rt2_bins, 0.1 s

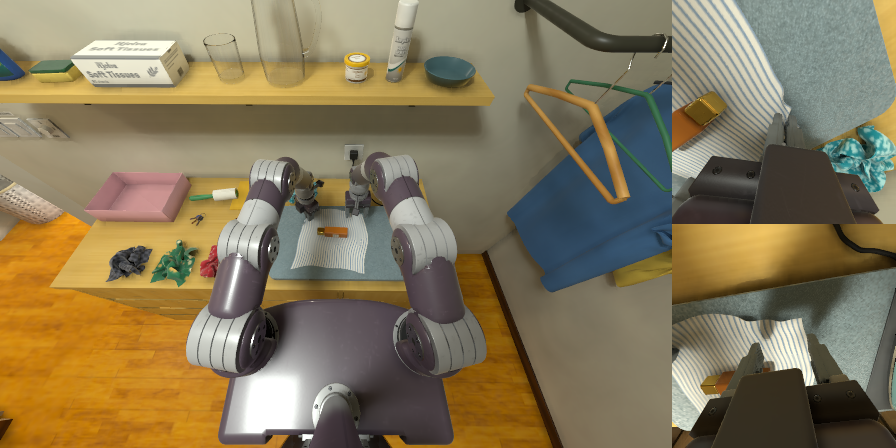R 554 -84 955, 0 -1 -100, 2 -100 1, 64. L 561 115 925, 0 0 -100, 74 68 0, 7. Base. Head 0 57. Camera 13 -1 1722, 54 0 -84, 0 -100 0

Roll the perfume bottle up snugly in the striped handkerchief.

0 128 128 128 128 128 127 82 128 128 128 128 128 128 233 128 128 128 128 128
